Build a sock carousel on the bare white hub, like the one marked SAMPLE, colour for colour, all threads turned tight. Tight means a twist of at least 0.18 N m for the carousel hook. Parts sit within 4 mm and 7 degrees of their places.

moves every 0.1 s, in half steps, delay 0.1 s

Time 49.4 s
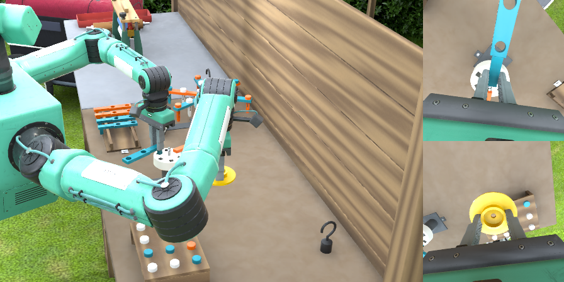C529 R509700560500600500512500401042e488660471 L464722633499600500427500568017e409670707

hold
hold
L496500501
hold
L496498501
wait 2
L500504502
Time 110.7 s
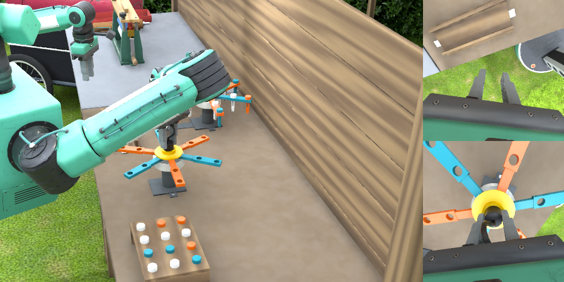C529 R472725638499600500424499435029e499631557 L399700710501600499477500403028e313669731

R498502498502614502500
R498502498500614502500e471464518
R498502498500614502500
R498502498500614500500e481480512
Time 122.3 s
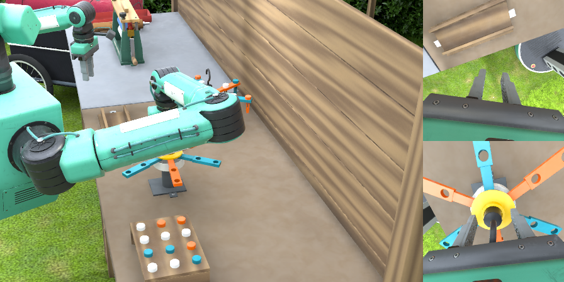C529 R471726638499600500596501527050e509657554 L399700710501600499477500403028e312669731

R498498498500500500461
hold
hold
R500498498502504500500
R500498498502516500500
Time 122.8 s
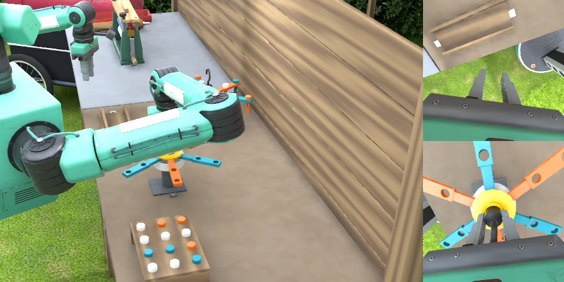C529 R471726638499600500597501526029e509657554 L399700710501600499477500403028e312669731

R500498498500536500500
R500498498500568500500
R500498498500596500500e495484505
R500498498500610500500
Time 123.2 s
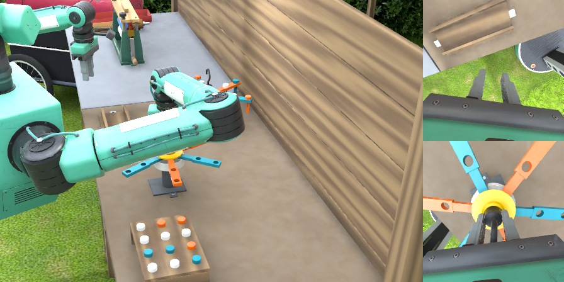C529 R471726638499600500599501488029e509656554 L399700710501600499477500403028e312669731

R500498498500614500500
R500498498500614500500e495484503
R500498498500616500500
R500498498500616500500
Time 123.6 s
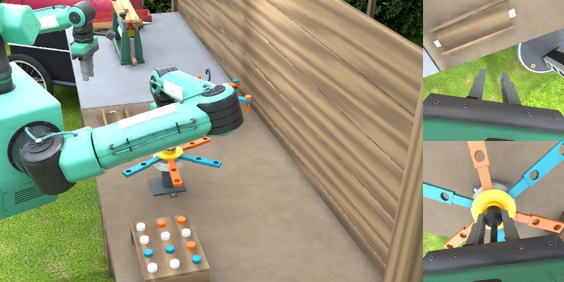C529 R471726639498600499557500418029e508652555 L399700710501600499477500403028e312669731

R501498496500616500500e493478505
R501498496500616500500
R501498496500616500500
R501498496498614500500e490476506
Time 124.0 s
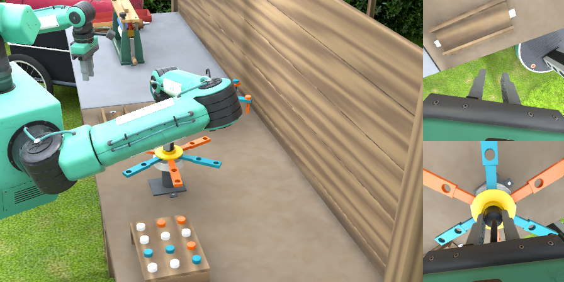C529 R471726639498600500474499403029e507648555 L399700710501600499477500403028e312669731

R499498496498614500500
R499498496498616500500
R499498496498616500500e488474508
R499498496498614500500
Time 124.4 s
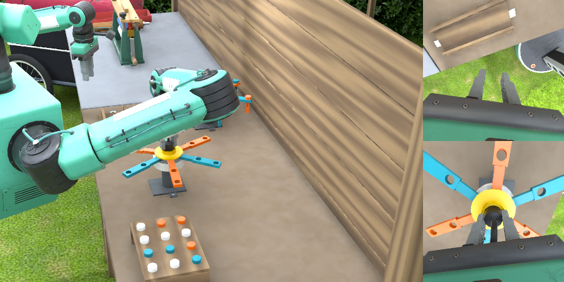C529 R471726639498600500410499457029e505643556 L399700710501600499477500403028e312669731

R499498496498614500500
R499498496498614502500e486472509
R499498496498616502500
R497498495498616500500
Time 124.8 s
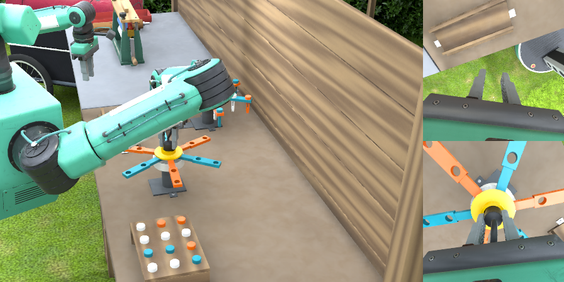C529 R472726639499600500408499540029e502637557 L399700710501600499477500403028e312669731

R497498495498614500500e481468512
R497498495500614502500
R497498497500614502500
R497498497500616502500e473464519
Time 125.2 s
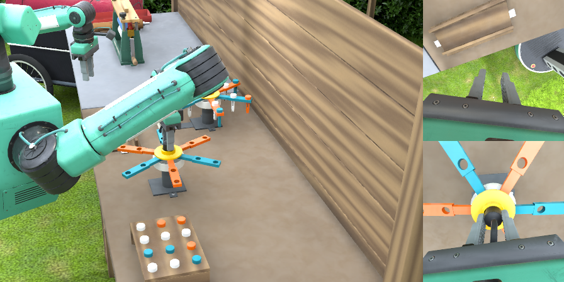C529 R472726638499600500471499596029e498630558 L399700710501600499477500403028e312669731

R497498497500616502500
R498498498500614502500
R498498498500608502500
R498498498500582502500
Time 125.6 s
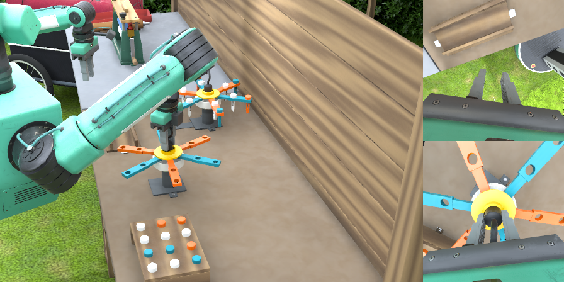C529 R472726638499600500554500584029e492621561 L399700710501600499477500403028e312669731

R498498498500550502500
R498498498500524502500
R498498498500508500531
hold
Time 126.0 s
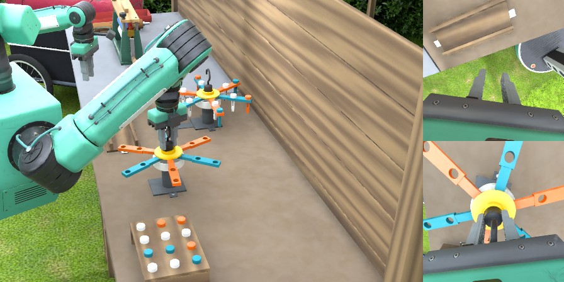C529 R472726638499600500578501562029e488617563 L399700710501600499477500403028e312669731

hold
hold
R498500498502496502500
R498498498502484500500
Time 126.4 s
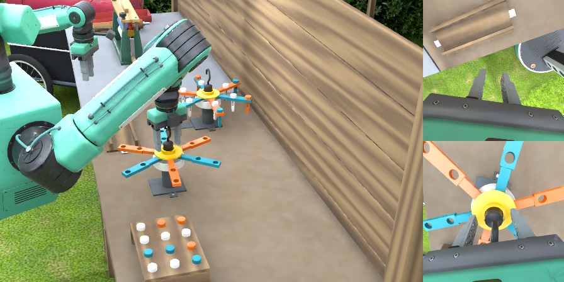C529 R471726639499600500578501562060e488617564 L399700710501600499477500403028e312669731

R501498496500464500500
R501498496500432500500
R500498498500404500500e527532490
R501500496500390498500
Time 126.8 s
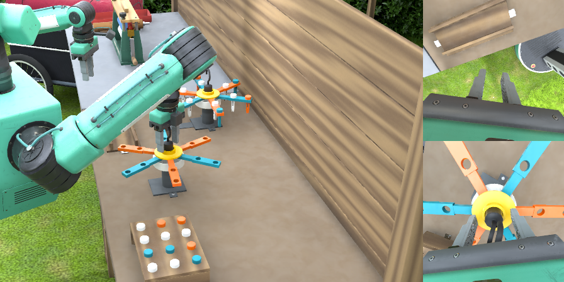C529 R471726638499600500549501587060e491621562 L399700710501600499477500403028e312669731

R498498498502386498500
R498498498502384500500
R500498498502384500500
R500500498502384498500e520534494
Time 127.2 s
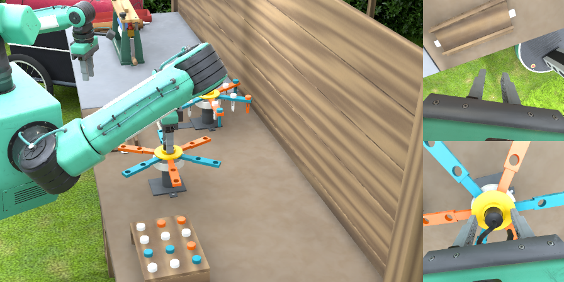C529 R471726639498600500466500594060e498629559 L399700710501600499477500403028e312669731

R498498498500386498500
R498498498500384498500
R499500496500384500500
R501500496502386500500e516532493
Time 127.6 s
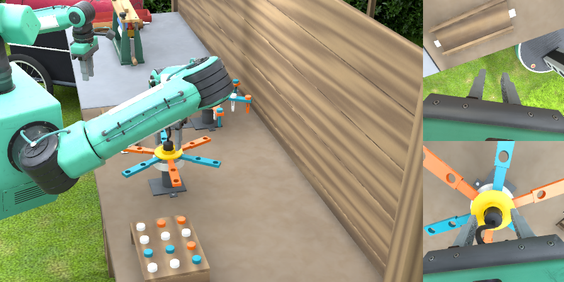C529 R471726639499600499406499535060e502636557 L399700710501600499477500403028e312669731

R500498498502386500500
R498498498500384498500e511526498
R498498498500384498500
R499498496500384500500e511526496
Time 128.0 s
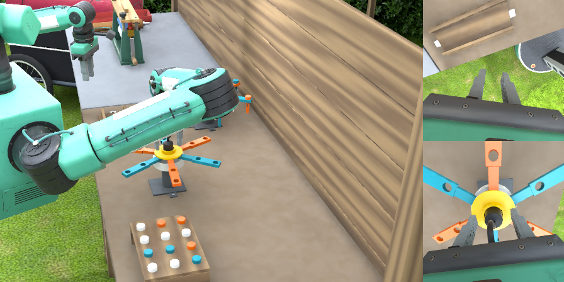C529 R471726639499600499413499451060e505642556 L399700710501600499477500403028e312669731

R501498496502386500500
R501500496502386500500e509524496
R498500498500384498500
R500498498500384498500
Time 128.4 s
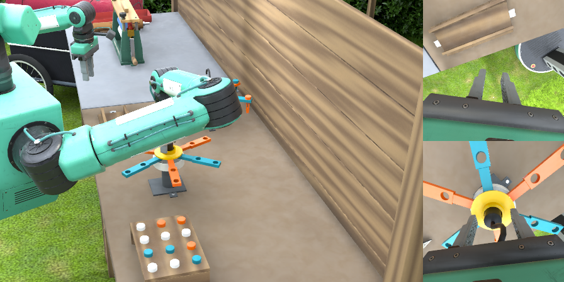C529 R471726638499600500480500402060e507647555 L399700710501600499477500403028e312669731

R500498498500384500500e506520499
R500498498500386500500
R498498498502386498500
R498500498502384498500e504518499
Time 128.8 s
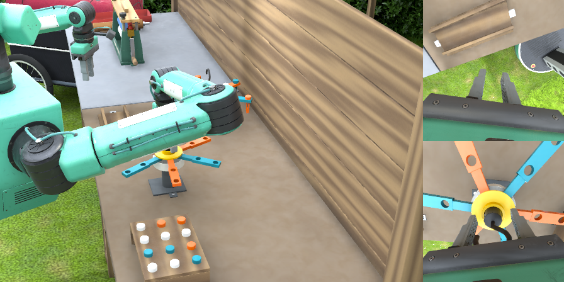C529 R471726639499600500561500421060e508652555 L399700710501600499477500403028e312669731

R499500496500384498500
R500498498500386498500
R500498498500392500500e503516503
R500498498500418500500
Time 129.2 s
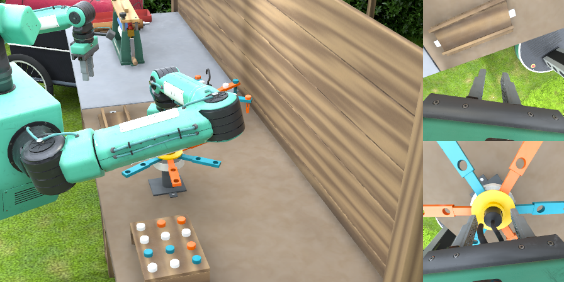C529 R471726639499600500600501495060e509656554 L399700710501600499477500403028e312670731

R499498496500448498500
R499498496500476498500
R498498498
hold
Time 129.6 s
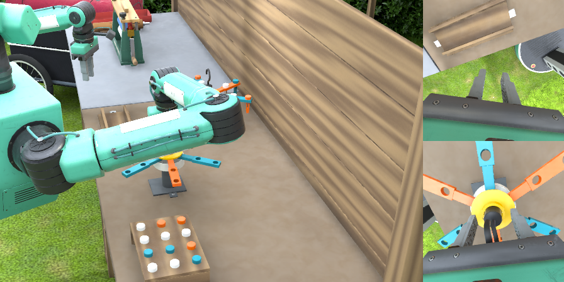C529 R471726638499600500596501529060e510657554 L399700710501600499477500403028e312669731

hold
R498498498500500500460
R498498498500500500460
R500498498500500500460
R500500498500500500470
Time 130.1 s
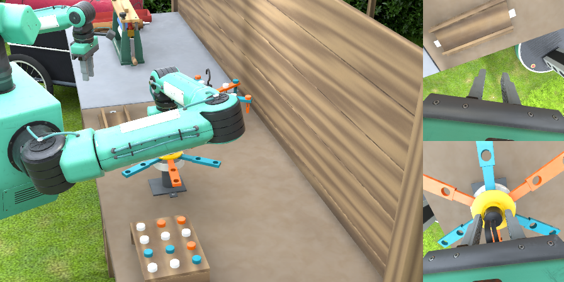C529 R471726639499600500596501528030e510657554 L399700710501600499477500403028e312669731

R501500496500502500500
R501500496502516500500
R501500496500536500500
R500500498500568500500e497490503
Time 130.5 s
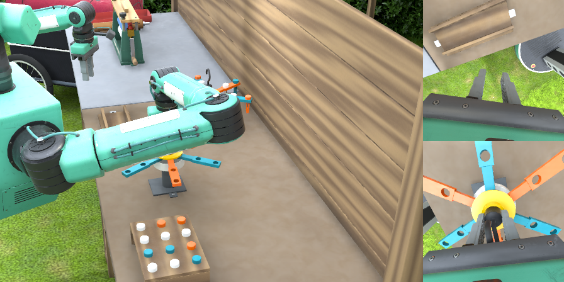C529 R471726639499600500597501524029e510657554 L399700710501600499477500403028e312669731

R500500498500598500500
R500500498500612500500
R500500498502614500500e496484501
R500500498502614500500
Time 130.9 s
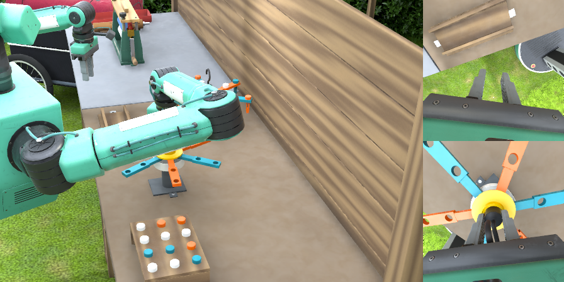C529 R471726639499600500592501460029e509655555 L399700710501600499477500403028e312669731

R500500498502614500500e496482501
R500500498502616500500
R500500498502616500500e493480505
R500500498502616500500
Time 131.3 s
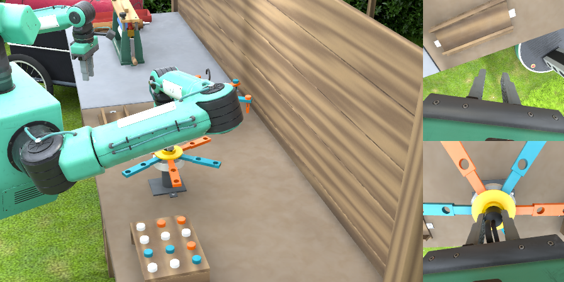C529 R471726638500600500529500404029e508651555 L399700710501600499477500403028e312669731

R500500498502616500500
R500500498502616500500e493480503
R501500496502614500500
R501500496502614500500
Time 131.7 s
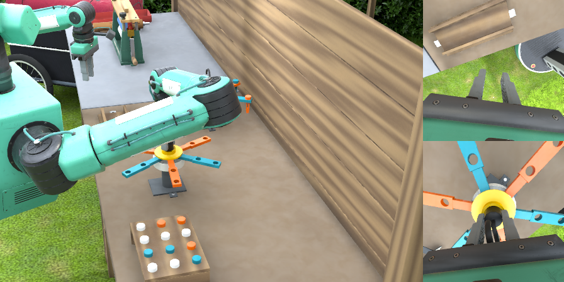C529 R471726639499600500446499416029e506646556 L399700710501600499477500403028e312669731

R500500498500616500500e488474509
R500500498500616500500
R501500496500614498500
R501500496500616498500
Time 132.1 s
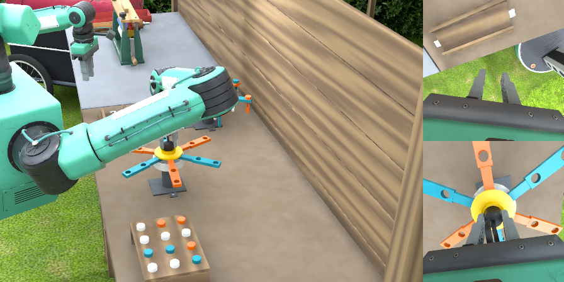C529 R471726639499600500401499486029e504641556 L399700710501600499477500403028e313669731

R501500496500616500500e485472511
R501500496500616500500
R499500496498614500500
R498500498498616500500e478468516
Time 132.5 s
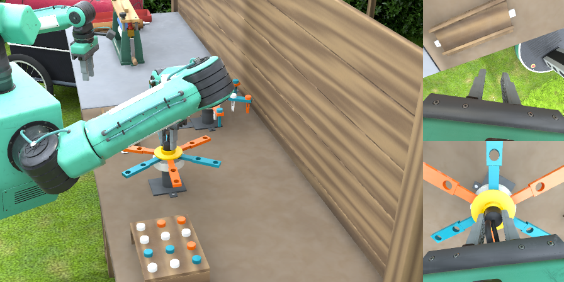C529 R471726639499600500425499567029e501635557 L399700710501600499477500403028e313669731

R498500498498616500500
R499500496500614500500
R499500496500614500500e476464515
R498502498500614502500
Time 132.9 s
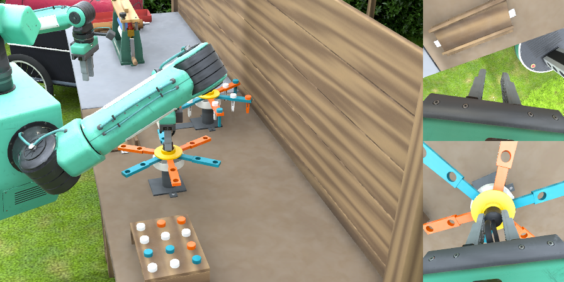C529 R472726639499600500502500600029e497628559 L399700710501600499477500403028e313670731

R498502498498608502500
R497502497498582500500
R497502497500552500500
R499502496500526502500
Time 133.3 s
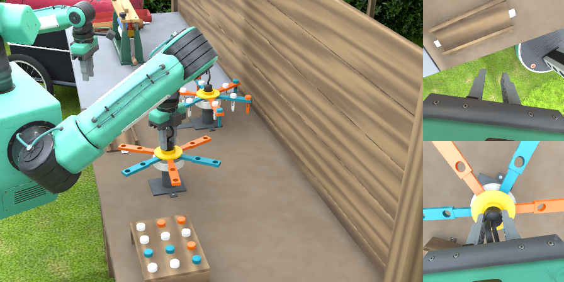C529 R472726639499600500570501571029e491620562 L399700710501600499477500403028e312669731

R499502496500508502531
hold
R498500498
hold
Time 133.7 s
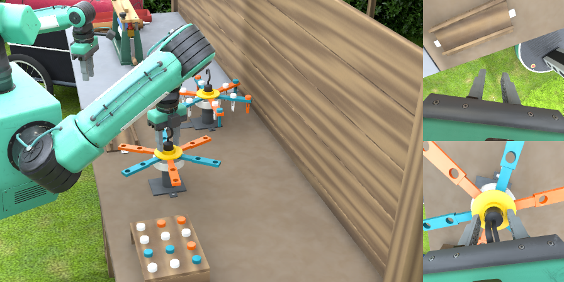C529 R472727638499600500578501563059e490620563 L399700710501600499477500403028e312669731

R498498498500496500500
R498498498500484500500
R498498498500464500500
R500498498500432500500
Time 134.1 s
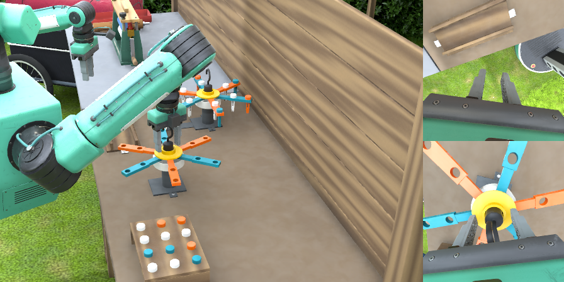C529 R471727639499600500575501567060e491620562 L399700710501600499477500403028e312669731

R500498498502402498500
R501498496502390498500e525536489
R499498496500386498500
R498498498500384498500
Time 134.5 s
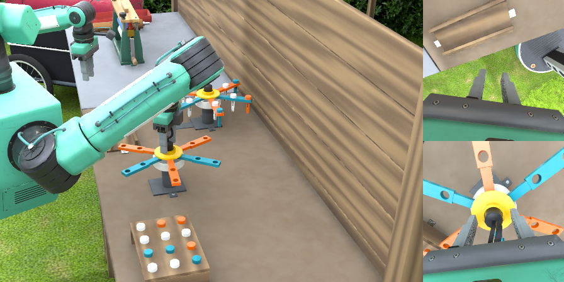C529 R471727638499600500519500598060e496626560 L399700710501600499477500403028e312669731

R500500498500384500500
R501500496500386500500e520534494
R501498496500386498500
R498498498500384498500
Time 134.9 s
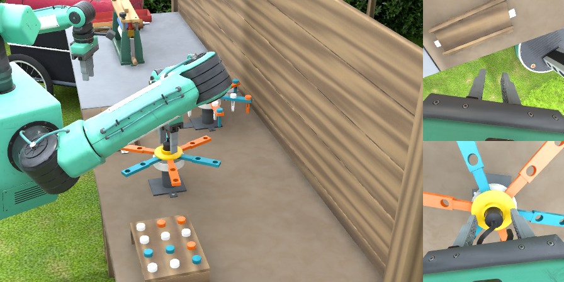C529 R472727638499600499438500578060e501634558 L399700710501600499477500403028e312669731

R498498498500384500500
R500498498500386500500e513530495
R500500498500386500500
R500498498500384498500e511526496
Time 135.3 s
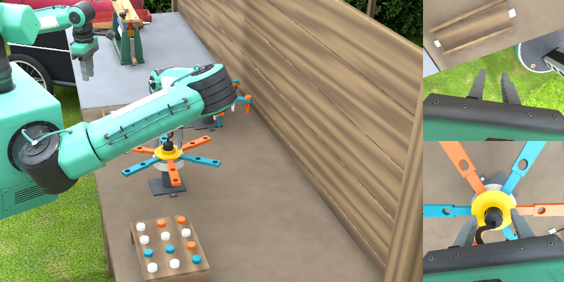C529 R471727638500600499400500503060e504641557 L399700710501600499477500403028e312669731

R498498498502384498500
R499498496502384500500e510524494
R499500496500386500500
R500498498500386498500e506520501
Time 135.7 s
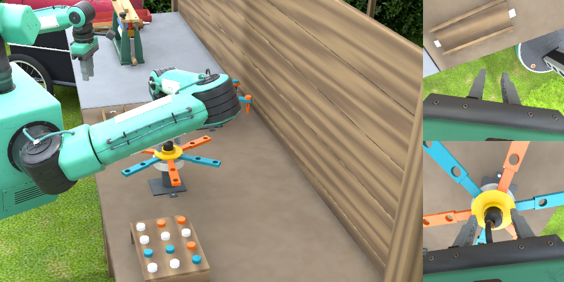C529 R471727638500600500433500426060e506646555 L399700710501600499477500403028e312669731

R500498498500384498500
R500498498500384498500
R498500498500386500500e506522501
R498500498500386500500
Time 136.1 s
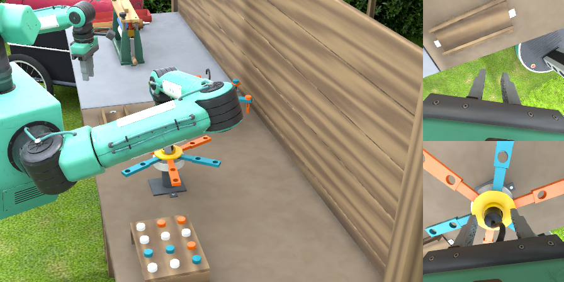C529 R471727639500600501513501401060e508651555 L399700710501600499477500403028e312669731

R501498496500384498500
R501498496500384498500e504518501
R498498498500384498500
R498500498500386498500e501512506
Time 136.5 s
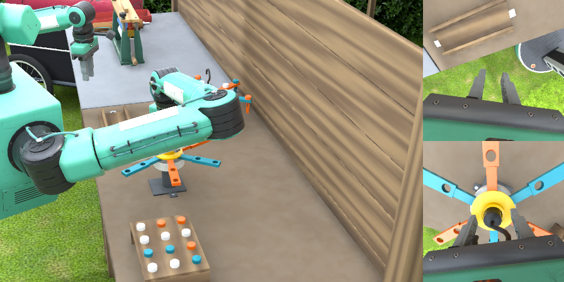C529 R472727638499600501584501446060e509655554 L399700710501600499477500403028e312669731

R498500498500392498500
R498498498500418500500
R499498496500448500500
R501498496500476500500
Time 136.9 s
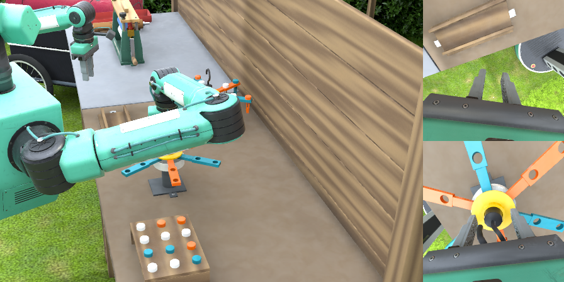C529 R471727639499600500598501519060e510657554 L399700710501600499477500403028e312669731

hold
hold
hold
R498498498500500498460
R498498498500500498460
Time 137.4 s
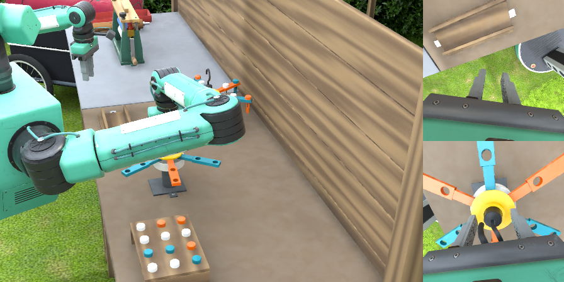C529 R471727638499600500596501529060e510658554 L399700710501600499477500403028e312669731

R498498498500500500460
R500500498500500500470
hold
hold
R500500498500508500500
